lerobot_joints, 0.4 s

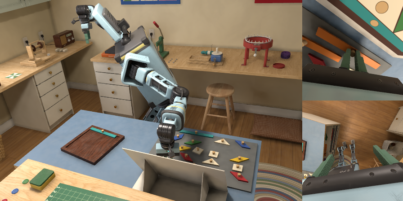R joints 156 38 -82 98 -52 115 -109, 390 -185 447, 0 0 -100, 0 -100 0, 110. L joints -43 44 79 73 -105 89 19, -19 789 31, 0 0 -100, 99 -15 0, 13. Torso joints 401. Base. Camera 110 1813 971, -6 -87 -48, -99 11 -8
{"right_j1.pos": 155.8, "right_j2.pos": 38.2, "right_j3.pos": -81.6, "right_j4.pos": 98.5, "right_j5.pos": -52.1, "right_j6.pos": 114.8, "right_j7.pos": -108.8, "right_grip.pos": 100, "left_j1.pos": -42.8, "left_j2.pos": 43.9, "left_j3.pos": 79.3, "left_j4.pos": 72.9, "left_j5.pos": -104.7, "left_j6.pos": 88.8, "left_j7.pos": 19.4, "left_grip.pos": 12, "t1.pos": 400.6, "forward.pos": 0.0, "left.pos": 0.0, "turn_left.pos": 0.0}

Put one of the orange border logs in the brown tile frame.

{"right_j1.pos": 155.8, "right_j2.pos": 38.2, "right_j3.pos": -81.6, "right_j4.pos": 98.5, "right_j5.pos": -52.1, "right_j6.pos": 114.8, "right_j7.pos": -108.8, "right_grip.pos": 100, "left_j1.pos": -46.0, "left_j2.pos": 43.6, "left_j3.pos": 83.5, "left_j4.pos": 77.2, "left_j5.pos": -103.0, "left_j6.pos": 92.1, "left_j7.pos": 18.9, "left_grip.pos": 0, "t1.pos": 400.6, "forward.pos": 0.0, "left.pos": 0.0, "turn_left.pos": 0.0}
